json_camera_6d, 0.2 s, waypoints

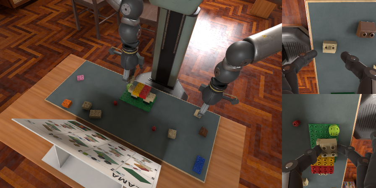R -48 -76 760, -4 60 80, 35 -74 57, 25, tips 0 -22 144, 23 83 143, 0 20 146, -23 81 144. L 274 64 747, -5 60 80, -52 67 -53, 46, tips 0 33 145, 23 -102 129, 0 -31 146, -23 -103 129. Base. Camera 688, 5 -59 -80
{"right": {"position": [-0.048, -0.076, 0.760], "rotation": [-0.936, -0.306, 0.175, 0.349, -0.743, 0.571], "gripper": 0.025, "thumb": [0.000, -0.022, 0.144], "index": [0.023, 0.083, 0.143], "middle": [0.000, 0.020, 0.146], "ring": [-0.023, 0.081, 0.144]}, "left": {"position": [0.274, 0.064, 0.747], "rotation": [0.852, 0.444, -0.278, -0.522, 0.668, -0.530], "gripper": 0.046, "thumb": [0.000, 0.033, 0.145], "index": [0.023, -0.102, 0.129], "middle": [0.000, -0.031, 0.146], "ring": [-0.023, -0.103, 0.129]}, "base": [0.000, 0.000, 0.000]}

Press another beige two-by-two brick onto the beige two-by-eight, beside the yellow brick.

{"right": {"position": [-0.038, -0.061, 0.747], "rotation": [-0.905, -0.362, 0.224, 0.424, -0.714, 0.558], "gripper": 0.010, "thumb": [0.000, -0.001, 0.135], "index": [0.023, 0.081, 0.144], "middle": [0.000, -0.013, 0.129], "ring": [-0.023, 0.079, 0.145]}, "left": {"position": [0.274, 0.064, 0.747], "rotation": [0.853, 0.442, -0.278, -0.520, 0.669, -0.531], "gripper": 0.045, "thumb": [0.000, 0.032, 0.144], "index": [0.023, -0.102, 0.129], "middle": [0.000, -0.031, 0.147], "ring": [-0.023, -0.104, 0.128]}, "base": [0.000, -0.001, 0.000]}
